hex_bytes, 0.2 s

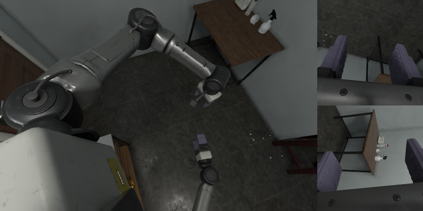R 215 750 92, -13 20 97, -3 -98 20, 94. L 220 615 278, 0 100 0, -50 0 87, 62. Base. Head 60 69. Camera 1820, 0 93 36, 100 0 0

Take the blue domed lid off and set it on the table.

8008008008008008000008008008008008008005727E8774891800800
